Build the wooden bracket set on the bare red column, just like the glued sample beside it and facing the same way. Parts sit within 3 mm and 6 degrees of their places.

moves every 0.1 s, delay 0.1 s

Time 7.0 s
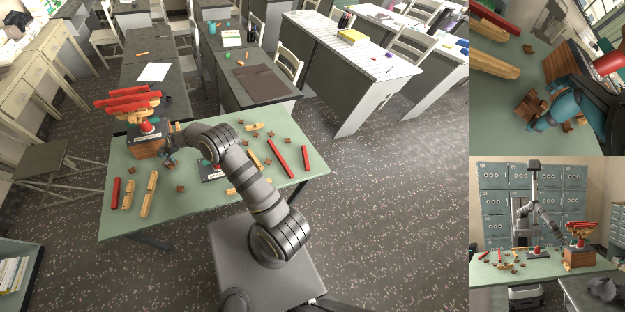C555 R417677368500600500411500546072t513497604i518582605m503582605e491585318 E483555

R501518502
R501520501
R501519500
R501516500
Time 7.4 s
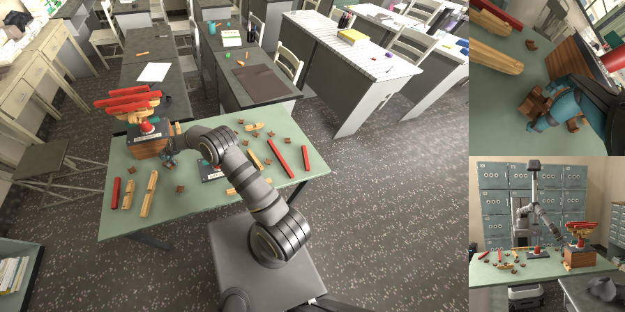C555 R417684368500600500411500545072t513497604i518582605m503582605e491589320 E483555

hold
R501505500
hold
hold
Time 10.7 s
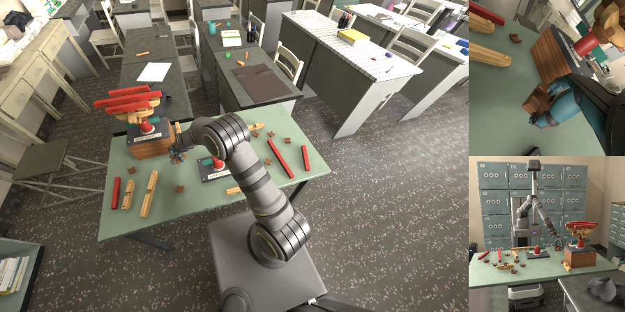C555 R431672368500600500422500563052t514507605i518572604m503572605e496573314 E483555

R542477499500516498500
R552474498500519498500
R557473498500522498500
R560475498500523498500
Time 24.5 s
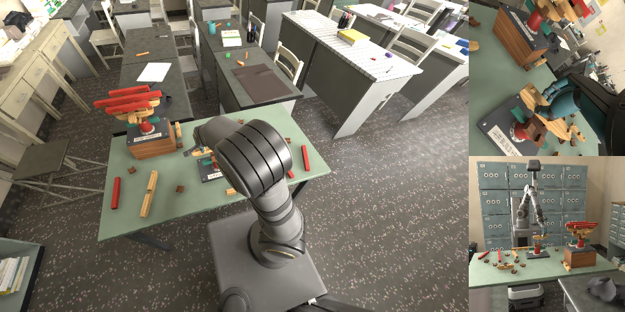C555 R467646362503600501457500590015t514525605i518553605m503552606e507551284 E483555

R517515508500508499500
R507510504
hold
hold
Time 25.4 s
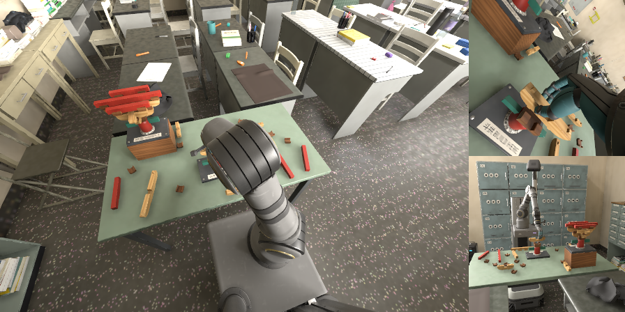C555 R473651365505600502466500594015t514525605i518553605m503552606e503553285 E483555

R500509500
R500508500
R501508500
R501508500
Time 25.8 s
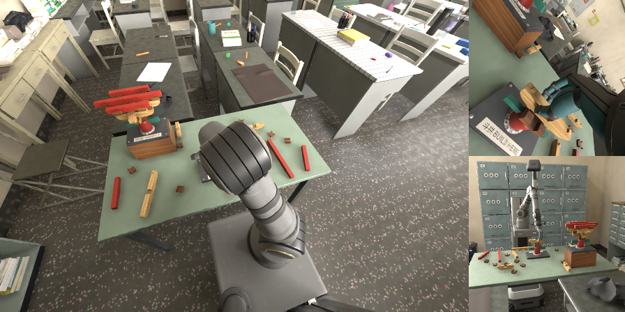C555 R473655365507600504465499594015t514525605i518553605m503552606e501554286 E483555

R501508501
R501508501
R500506500
hold
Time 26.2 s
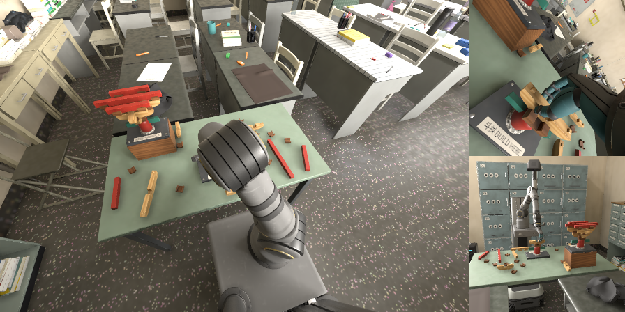C555 R473658365507600504465499594015t514525605i518553605m503552606e500555288 E483555

hold
hold
Rt498494499i500507500m500507500
Rt496481498i500512499m500513499
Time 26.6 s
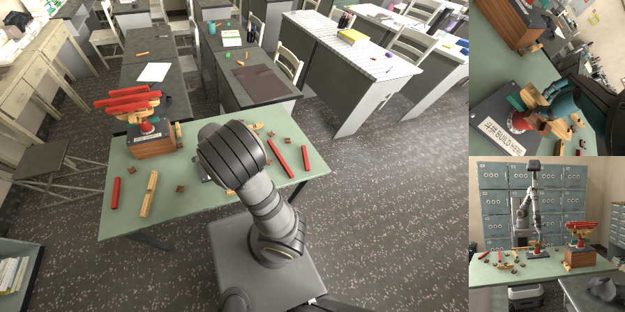C555 R473658365507600504465499594015t514525605i518553605m503552606e500555288 E483555

Rt497483498i499511499
R501500501i500511499m500512499
Rt499498500i500504500m500503500
Rt500504501i500500501m500499501
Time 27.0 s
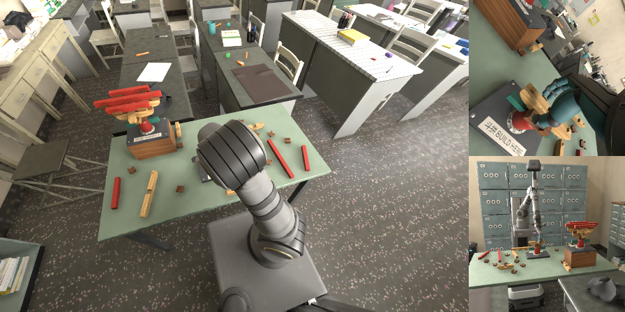C555 R473658365507600504465499594043t511509603i518565604m503565605e500555288 E483555

Rt500506501
Rt500505500
Rt500503500i500499500
Rt500502500
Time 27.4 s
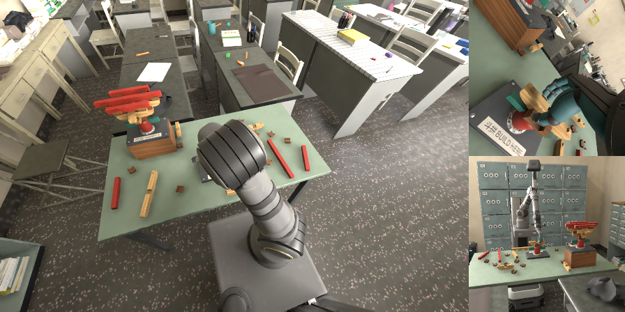C555 R473658365507600504465499594038t511514604i518565605m503565606e500555288 E483555

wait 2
R501489500t502500500i500499500m501499499
R501480501500501500500
R505473503500506500500
R511473507499511500500
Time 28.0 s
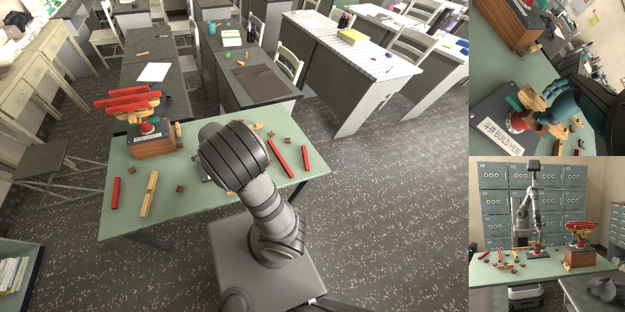C555 R473656365507600504465499594036t512515604i518564605m504564605e501554287 E483555

R519476513499517501500
R527480517500521501500e484506486
R534486519500524501500e481510491
R537491519500525501500
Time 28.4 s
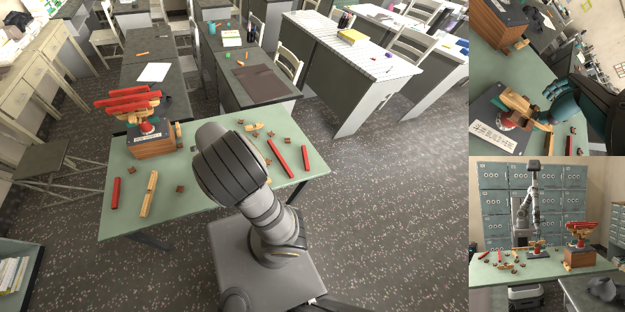C555 R478648368506600502481499598036t513515604i518564605m504563605e499554281 E483555

R539497519500525501500
R540501518500525501500
R541507516500525501500
R540510515500524501500
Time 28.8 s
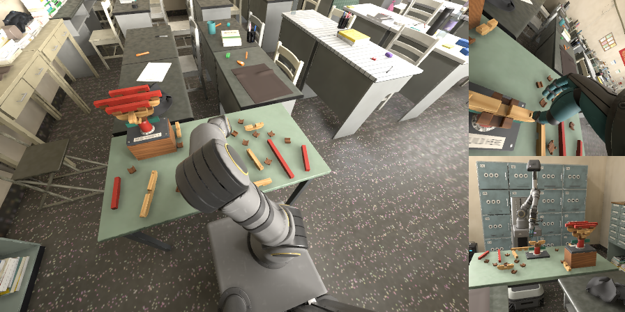C555 R491646374505600500511500599036t513515604i518564605m504563605e492558281 E483555

R539515514500524501500
R538518512500525501500
R537521511501525501500
R535524509501525501500
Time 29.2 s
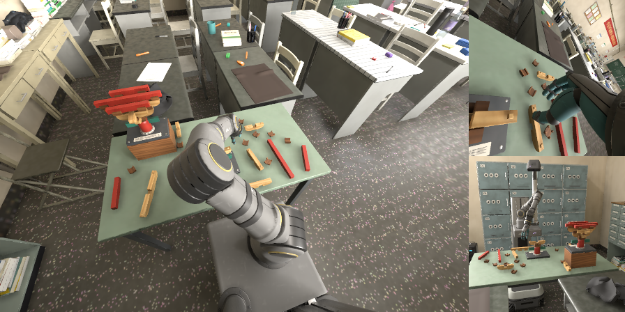C555 R504650379503600498538500592036t513515604i518564605m504563605e486564287 E483555

R534527507501525501500
R531530506501524501500
R528533504501524501500
R525535503501524500500
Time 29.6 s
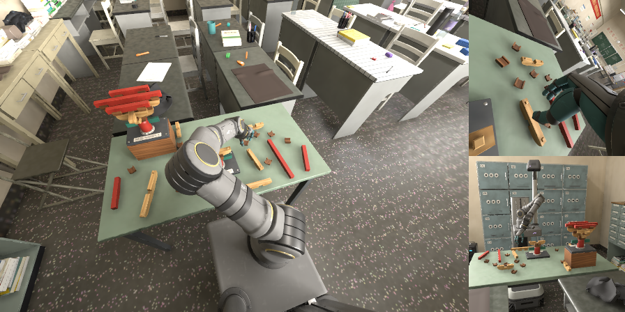C555 R515659381501600499564500577036t513515604i518564605m504563605e480574294 E483555

R520536501501524500500
R516535500501522501500
R510529500501518501500
R506522500500513501500
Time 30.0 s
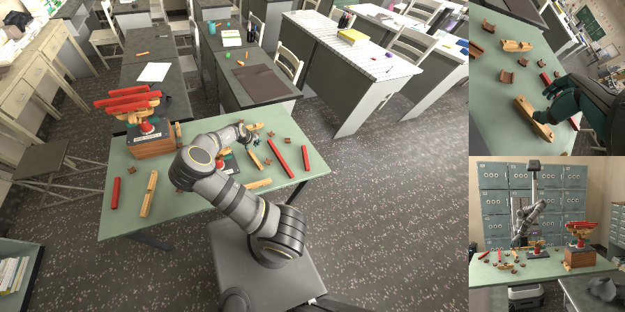C555 R522669382501600499580500559036t513515604i518564605m504563605e476587301 E483555

R503513500500508500500
hold
hold
R500500500
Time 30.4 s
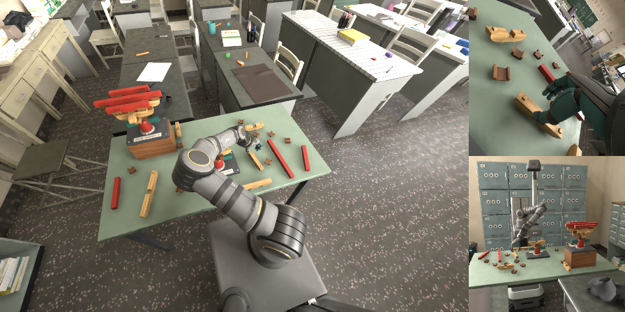C555 R524677382500600500589500546036t513515604i518564605m504563605e475593304 E483555

hold
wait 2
R501506501
R500512501
R500517502
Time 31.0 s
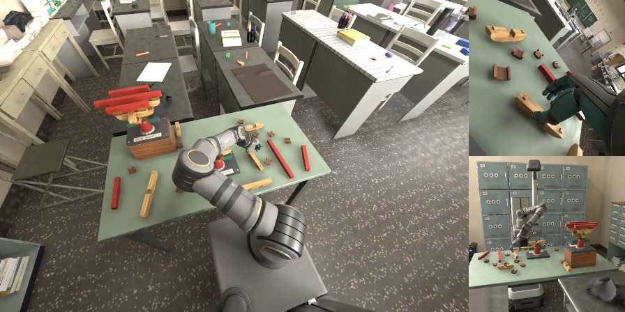C555 R524678382500600500589500546036t513515604i518564605m504563605e475593304 E483555

R501519501
R501518501
R501515500
R500510500
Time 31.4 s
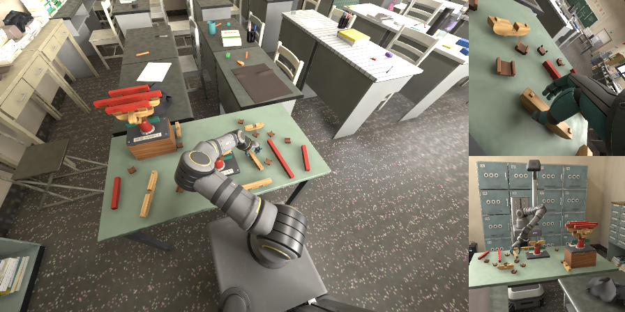C555 R524684382500600500589500546036t513515604i518564605m504563605e475597305 E483555

hold
hold
hold
hold
Rt501512500i500488500m500489500
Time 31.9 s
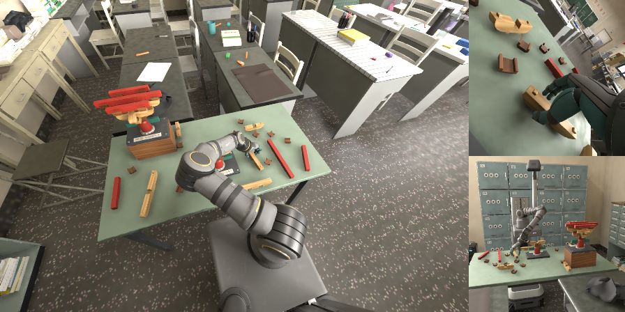C555 R523686382500600500589500546036t513515604i518564605m504563605e475598306 E483555

hold
hold
hold
Rt500506499i500497499m499496500
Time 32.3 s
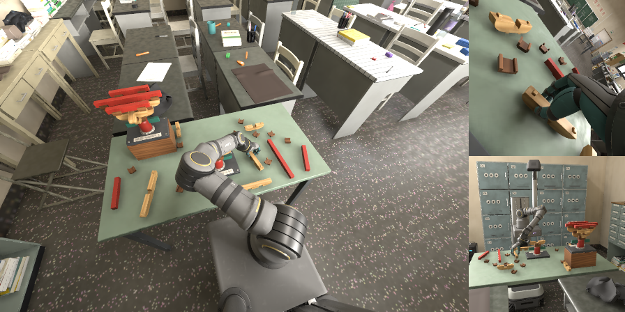C555 R524686382500600500589500546017t514524605i518554606m504554605e475598306 E483555

Rt501509499i499495499m499495500
Rt501512498i499494498m499493499
Rt501514497i499493498
Rt501516496i500492498m501493497
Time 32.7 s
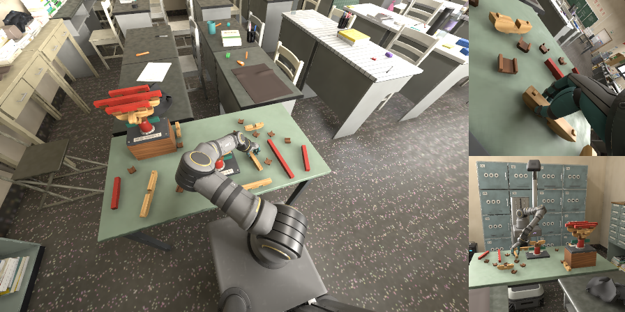C555 R524685382500600500589500546015t514525605i517553606m502553606e475598306 E483555

Rt501518495i500491498
hold
hold
R501493501
R500486500e498495495
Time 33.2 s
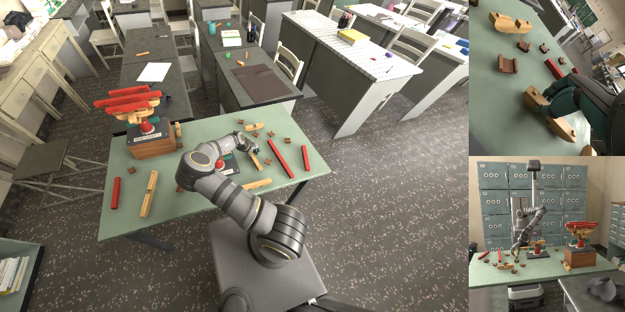C555 R524685382500600500589500546015t514526606i518553606m503553606e475598306 E483555

R499475500
R496469499
R493464500500501500500
R492466499500502500500
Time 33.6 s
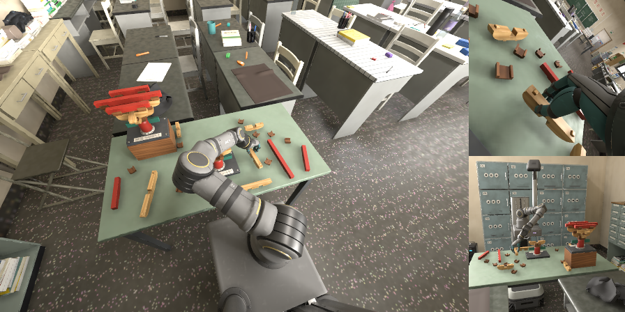C555 R523678382500600500589500546015t514526606i518554606m503553606e474595304 E483555

R494476500
R497487500
hold
hold
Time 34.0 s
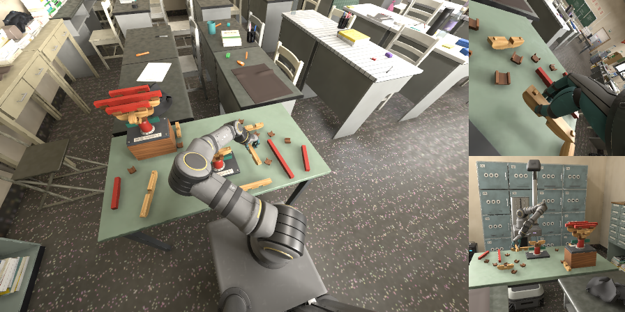C555 R521670382500600500589500545015t514526606i518554606m503553606e474591301 E483555

R500500500
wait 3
R501501500
hold
hold
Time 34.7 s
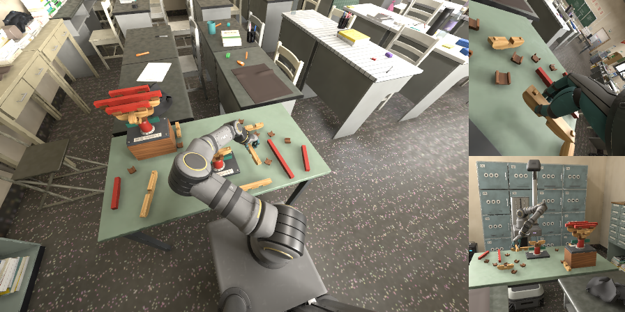C555 R520670382500600500589500545015t514526606i518554606m503553606e474591300 E483555

hold
R492485500499502500500
R483470499
R470456498499503500500
R462452497499504500500
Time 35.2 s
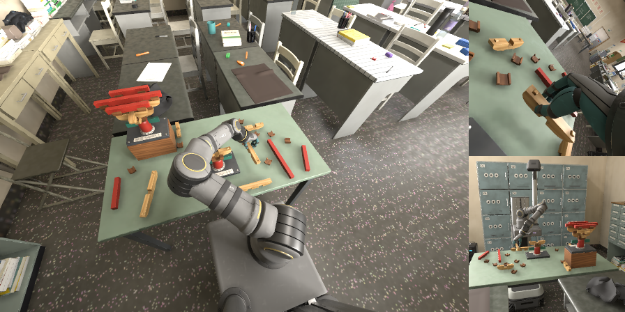C555 R518666382500600499590500544015t514526606i518554606m503553606e473590299 E483555

R453452496498505500500
R448455494498505500500e495497483
R443461492498504500500
R440468490499504500500
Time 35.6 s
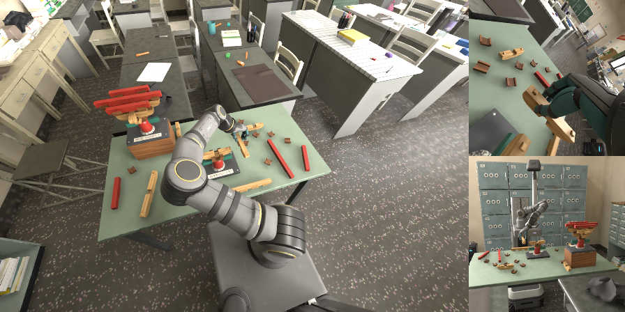C555 R506652381500600498592501540015t514526606i518554606m503553606e472587292 E483555

R439482487
R443494486
R457508488
R474514492
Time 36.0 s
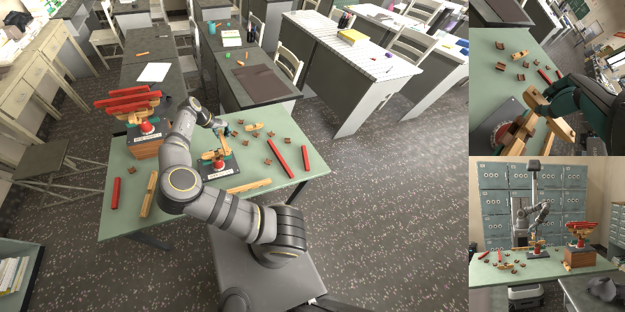C555 R483643376500600498593500536015t514526606i518554606m503553606e470588288 E483555

R488513496
R496508498
hold
hold
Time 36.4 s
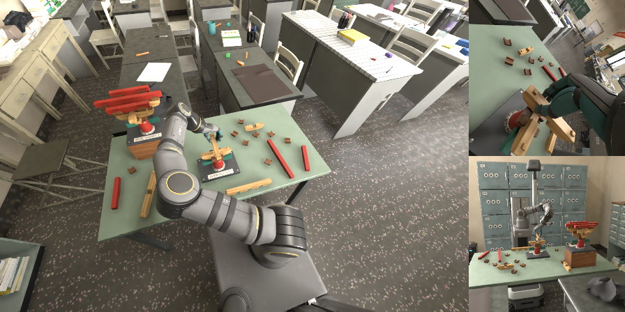C555 R476647374500600497593501536015t514526606i518554606m503553606e469591287 E483555

hold
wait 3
R502498501
hold
hold
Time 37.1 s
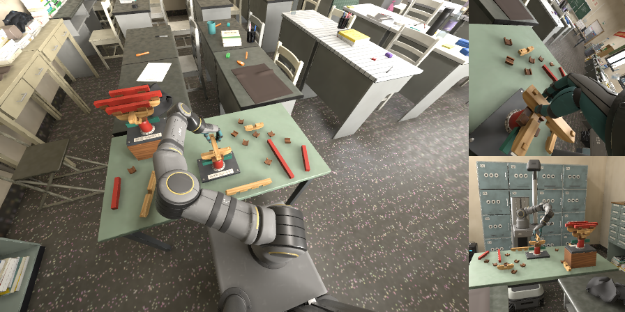C555 R477647374500600497593501536015t514526606i518554606m503553606e469591287 E483555

hold
hold
R501505501
R501511501
R501513501
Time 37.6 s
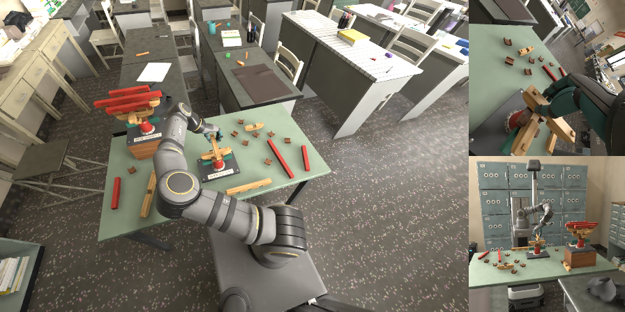C555 R477647374500600497593501536015t514526606i518554606m503553606e469591287 E483555

R501512500
R501510500
R501509500
hold
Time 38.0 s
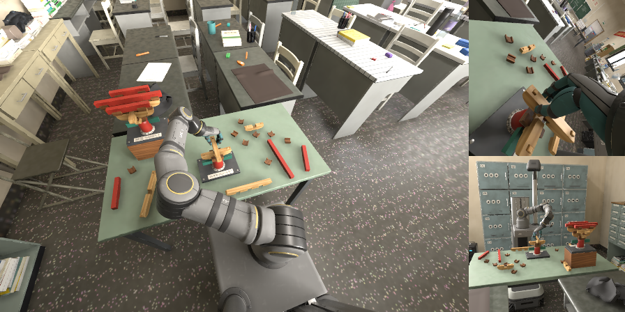C555 R477652374500600497593501536015t514526606i518554606m503553606e469592287 E483555

hold
hold
hold
R501504501
R501508501
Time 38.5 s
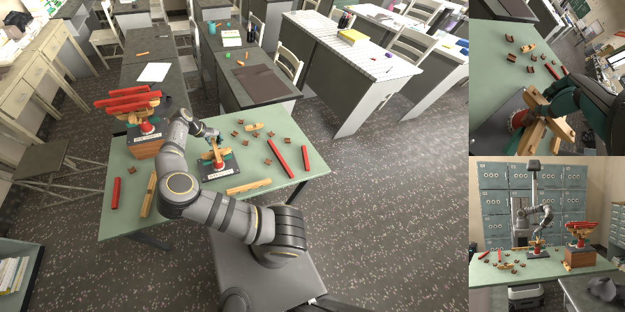C555 R477653374500600497593501536015t514526606i518554606m503553606e469593287 E483555

R501511501e498509501
R501512500
R501511500500500499500
R501510500
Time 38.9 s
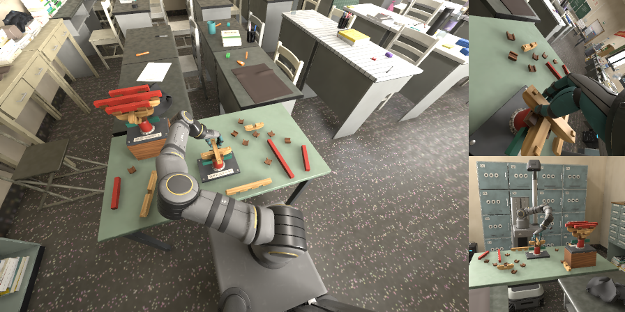C555 R477656374500600497593501536015t514526606i518554606m503553606e468595288 E483555

hold
R501503501
R501501501
hold
